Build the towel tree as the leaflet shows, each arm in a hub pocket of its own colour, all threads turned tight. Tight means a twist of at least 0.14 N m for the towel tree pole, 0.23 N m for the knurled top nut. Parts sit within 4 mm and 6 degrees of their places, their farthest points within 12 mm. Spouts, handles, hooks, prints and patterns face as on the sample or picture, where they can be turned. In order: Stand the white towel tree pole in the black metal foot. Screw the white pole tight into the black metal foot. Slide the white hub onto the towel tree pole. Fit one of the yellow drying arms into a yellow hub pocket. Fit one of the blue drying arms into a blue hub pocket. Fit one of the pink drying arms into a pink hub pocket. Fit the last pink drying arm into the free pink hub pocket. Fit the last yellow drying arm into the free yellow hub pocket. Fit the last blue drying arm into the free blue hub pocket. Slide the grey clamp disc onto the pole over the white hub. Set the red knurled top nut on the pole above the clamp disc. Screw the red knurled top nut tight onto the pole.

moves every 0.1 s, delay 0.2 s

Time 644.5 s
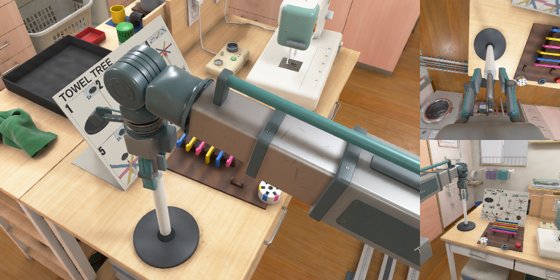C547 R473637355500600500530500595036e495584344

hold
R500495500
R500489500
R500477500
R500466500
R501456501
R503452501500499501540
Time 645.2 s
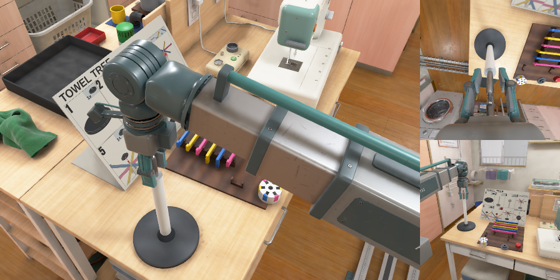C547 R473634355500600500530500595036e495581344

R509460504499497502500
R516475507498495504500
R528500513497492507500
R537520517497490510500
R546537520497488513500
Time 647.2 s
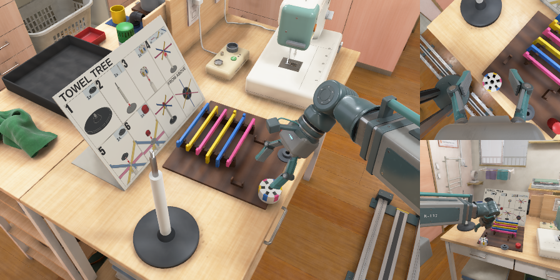C547 R536674383445581480469502595076e576623372

hold
R500505500
hold
hold
hold
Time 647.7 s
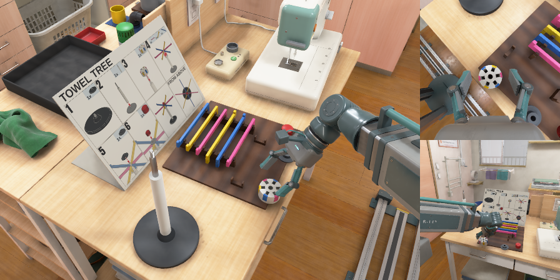C547 R539683385442579479466500594076e579631374

R499503500
R499506499
R499513499501500499500
R498518499
R498522499
R498522499
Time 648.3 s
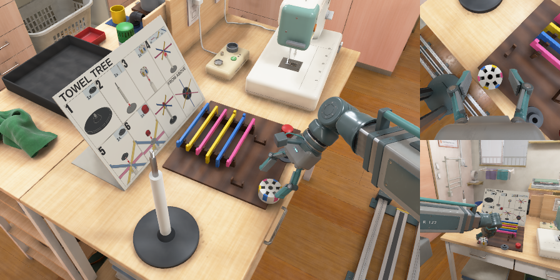C547 R538685385443579479466500594076e579632374

R498518499
R499513499
hold
hold
hold
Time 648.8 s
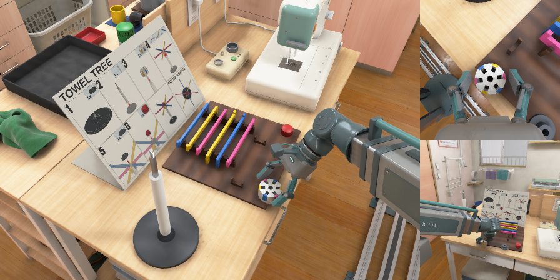C547 R538693384443580480466500594076e578638374

hold
R500500500500500500460
R500500500500500500460
R500500500500500500460
R500500500500500500460
R500500500500500500460
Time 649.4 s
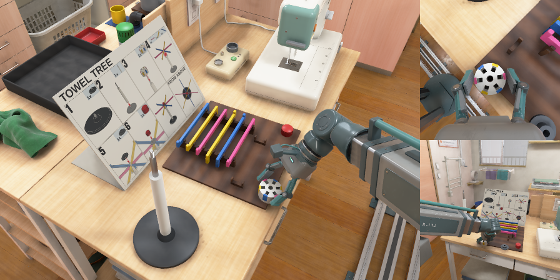C547 R538693384443580480466500594061e578639374

R500500500500500500490
R500500500500500500490
R500500500500500500490
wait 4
R500496500
R500489500
R498477500
R495466499
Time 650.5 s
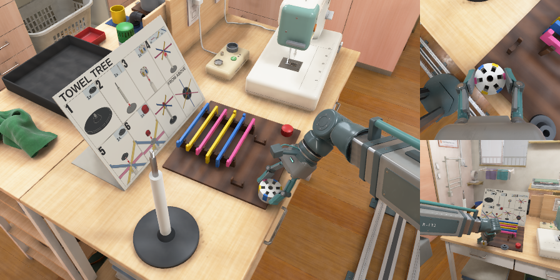C547 R538693384443580480466500594056e578639374

R486455497
R477448495500501500500
R465444494
R456444492500502501500
R450444491500502501500
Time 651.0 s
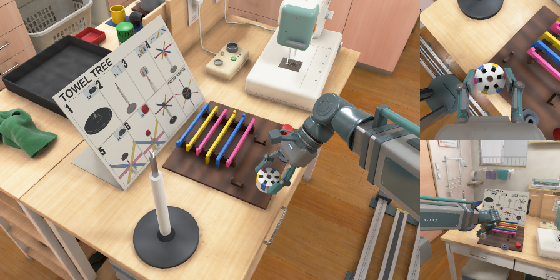C547 R534679384444580480466500594056e575627373

R447445490500502501500
R446444490500502501500
R445444491500502501500
R445444490499502501500
R446445490499502501500
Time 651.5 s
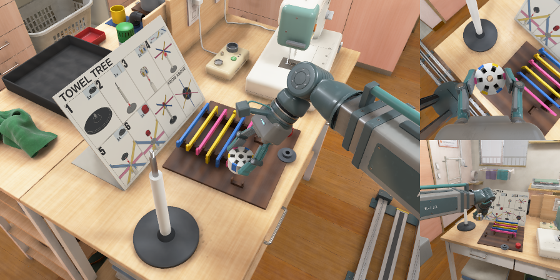C547 R514655380443580482469500595056e559608369

R448446486499502501500
R450447482500502501500
R453449473500502500500
R456452465500502500500
R461457459500502501500
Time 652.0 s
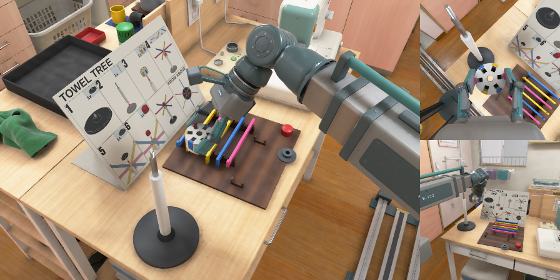C547 R491631375443580483472500596056e540589365

R466463458500502501500
R474474465
R481485474
R489496484
R495502492
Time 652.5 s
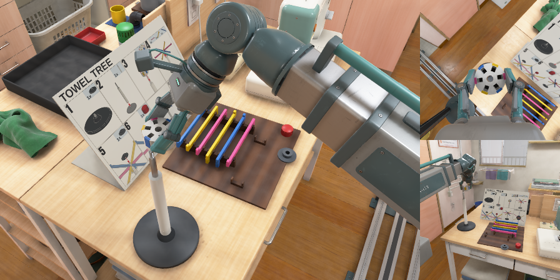C547 R475614359442580486475499597056e527574352

hold
hold
hold
R500500500500501500500
hold
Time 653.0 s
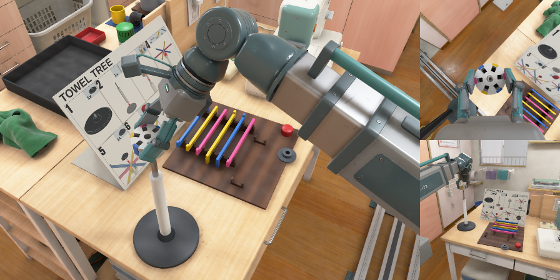C547 R472613355442580485475500597056e525574349

hold
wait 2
R500501501
R500502501
R501504501
R501508501499500500500
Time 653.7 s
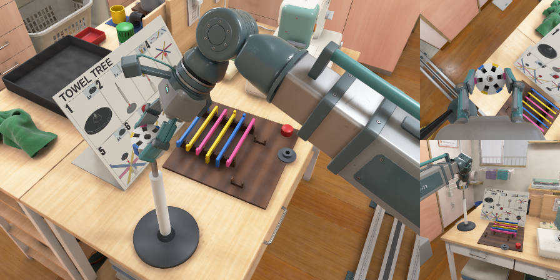C547 R472614355442580486476500597056e525574348

R501513501
R501520501
R500525500
R500529500
R500530500
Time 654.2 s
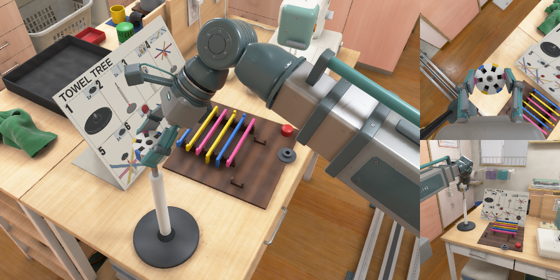C547 R473619355442580485476501597056e525578349

R500529500
R500526500
R500521500
R500514500
R500508500
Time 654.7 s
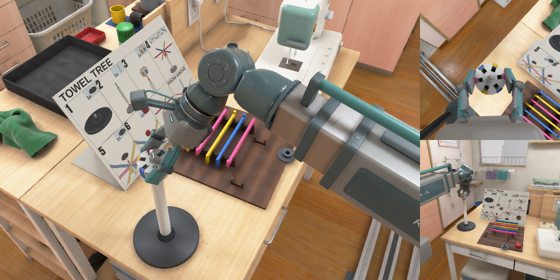C547 R473631355442580485476501597056e525588349

hold
hold
R500501500500500500520
hold
hold
hold
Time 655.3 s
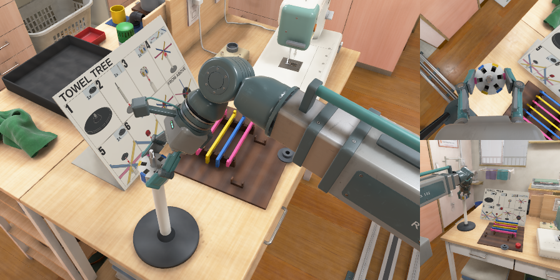C547 R473633355442580485476500597056e526591348

R500499500
hold
hold
hold
R500495500
R500489500500499500500
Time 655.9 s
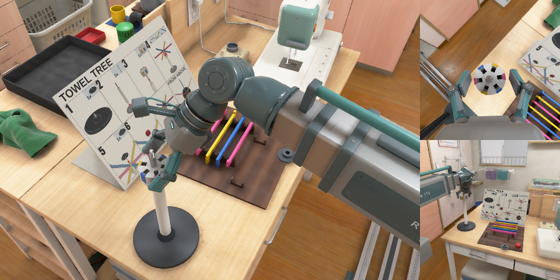C547 R473633355442580485476500597077e526591348

R503479502502497500500
R507471505505493500500
R516467511512485500500
R524467517518475500460
R532475524525465500460
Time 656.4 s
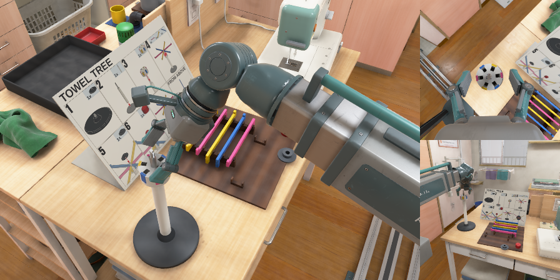C547 R474626356442580485471497596077e526586349

R535485530529457499460
R532499537531452499500
R525510542531449498460
R517521546530447498460
R511528548529447497471
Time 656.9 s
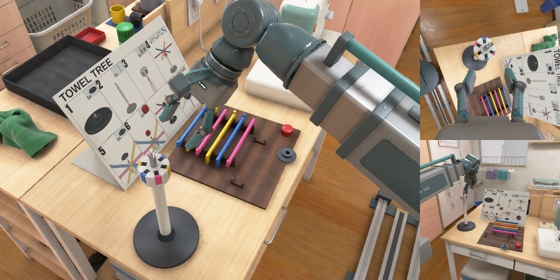C547 R487618368450586487426466559053e532576357

R508532550528446497500
R506534550527445497500
R506534550525444496500
R506534550523444496500
R507534550522444496500
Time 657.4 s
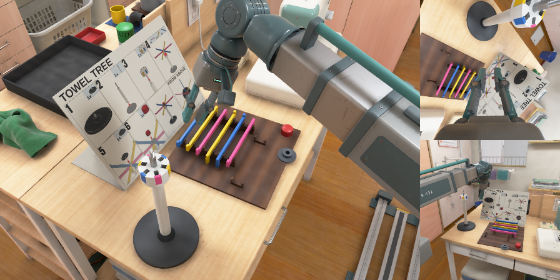C547 R491631389463592490411462474017e529581374

R507533550520443496500
R507534550519442495500
R506533550517442494500
R506534550516441494500
R506533551514441494500
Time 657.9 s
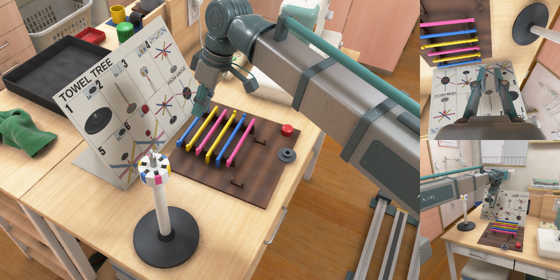C547 R494645410476597493462484409017e524591392

R507534551512441494500
R507534550510441493500
R507534549509441493500
R506535547507443492500
R505538541505451493500
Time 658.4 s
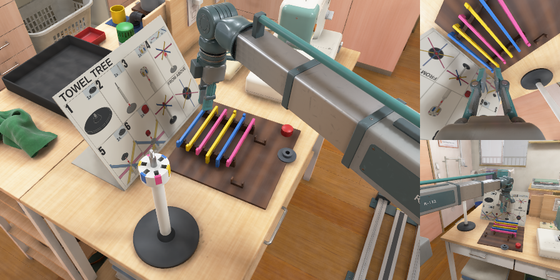C547 R497660431490599496545501411017e518602411

R504541533504461494500
R503544521502474496500
R502545512501485498500
R501540505501493499500
R500534502
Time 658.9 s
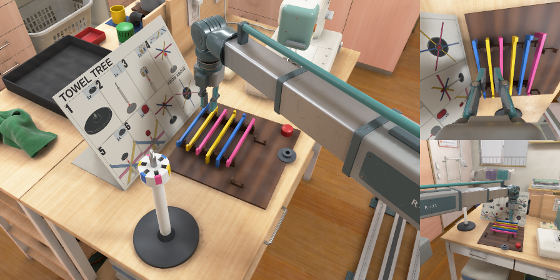C547 R499677446500600499588500453017e513616425

R500523500
R500515500
R500507500
hold
hold
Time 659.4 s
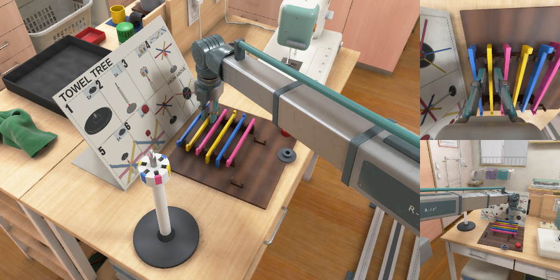C547 R499689447500600500590500456017e512628426

hold
R501499500
R501499501500500500483
hold
hold
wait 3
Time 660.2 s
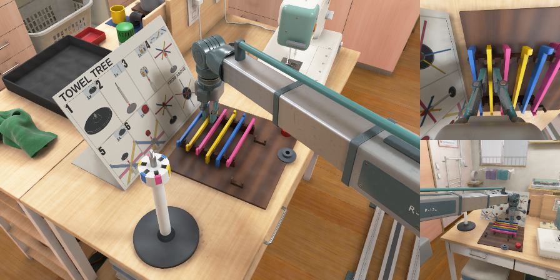C547 R499689447500600500590500456008e513628427

hold
hold
R500495500
R500488500
R501475500
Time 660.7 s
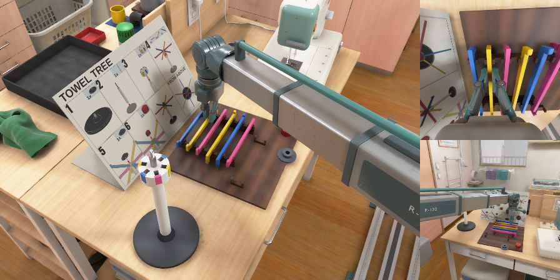C547 R499689447500600500590500456007e513628427

R500463499500501500500
R499452496499502500500
R496447491499504500500
R490447479500508500500
R484451467500514500500
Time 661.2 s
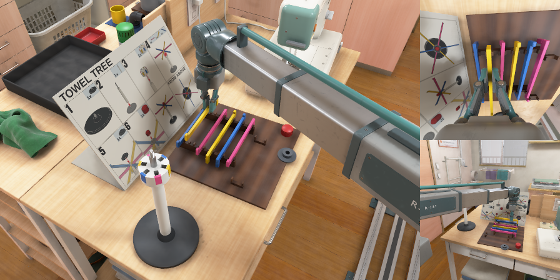C547 R499675447500600500589500455007e513618426

R477456453500519500500
R473460444500523500500
R471462438500525500500
R470463436500526500500
R470463435499526500500
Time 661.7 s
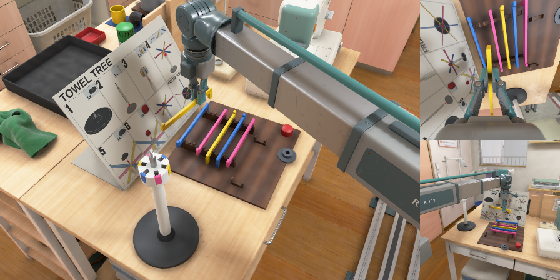C547 R491656430500600500576500435007e507600413

R469463435499527500500
R470464435499527500500
R470463436500527500500
R470464436500526500500
R470463436499526500500
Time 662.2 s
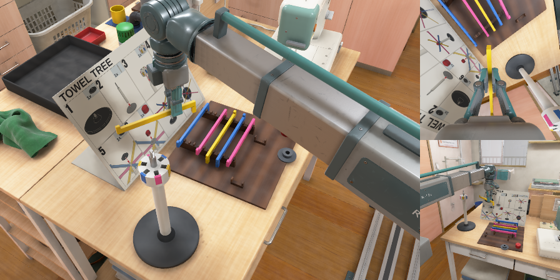C547 R478640402500600500546500411007e497587388

R469464436499526501500
R470464436499526501500
R471466438500526500500
R473471443500524500500
R478480454499519500500
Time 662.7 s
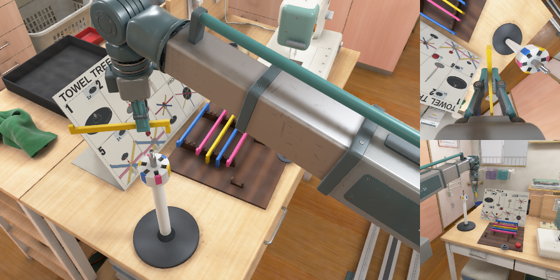C547 R465624375500600500509500400007e487573364

R483491466499514500500
R490499480499509500500
R495504490
hold
R500503499
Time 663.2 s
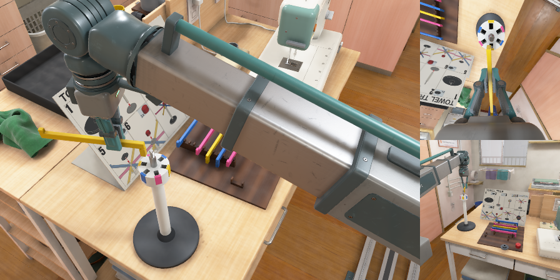C547 R457618358501600500485500401007e479567348

hold
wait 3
R500501500
R500503500
R500505501
R500510501
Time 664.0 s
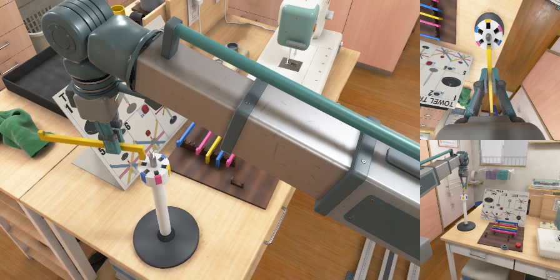C547 R457619358500600500485500401007e479568347

R500514501
R500518500
R500518500
R500515500
R500511500
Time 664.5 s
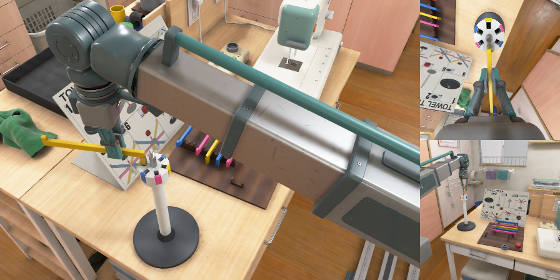C547 R457623358500600500485500401007e479572348

hold
hold
hold
hold
R500500500500500501513
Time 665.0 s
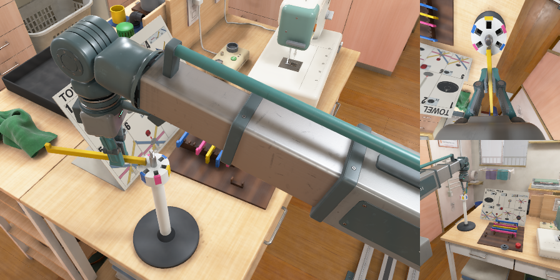C547 R457628358500600500485500401007e479575348

hold
hold
hold
hold
hold
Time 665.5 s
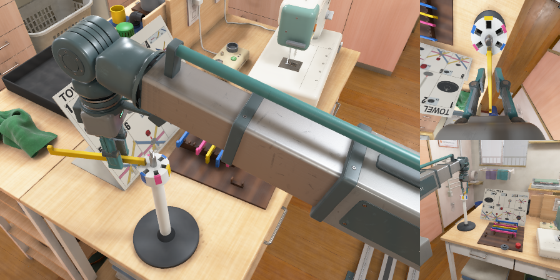C547 R457628358500600500485500401020e480576348

hold
R500495500
R500489501
R502482504500499499500
R504479509500496500500
R508485521500492500500
R512495533500487500497
R517512547500482500500
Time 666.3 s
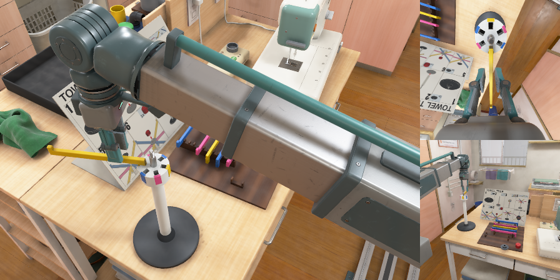C547 R458623359500600500486500401020e480571349

R521525556500478500500
R524534562500476500500
R525537564501475500500
R525538565501474500500
R525537565501474500500
